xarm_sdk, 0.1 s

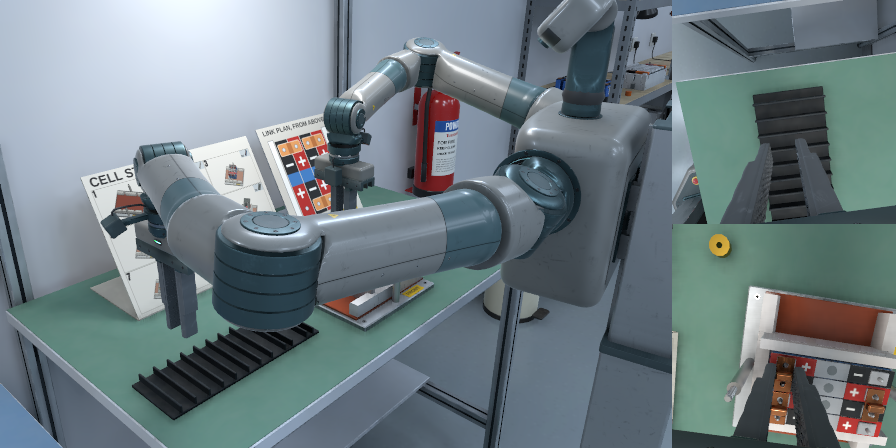R 499 25 959, 0 0 -100, -99 15 0, 20. L 504 499 978, 0 0 -100, 99 -14 0, 28. Base. Camera -142 1063 1510, 49 -77 -40, -84 -54 1
right.set_servo_cartesian([498.5, 25.3, 959.3, 179.8, 0.0, -98.5])
right.set_gripper_position(130)
left.set_servo_cartesian([504.1, 499.0, 977.9, -179.9, 0.1, 82.0])
left.set_gripper_position(183)
base.move(0.0, 0.0, 0.0)

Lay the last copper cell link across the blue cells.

right.set_servo_cartesian([498.3, 25.3, 956.6, 179.9, 0.0, -98.5])
right.set_gripper_position(0)
left.set_servo_cartesian([504.0, 499.1, 977.9, -179.9, 0.1, 82.0])
base.move(-0.1, 0.1, 0.0)
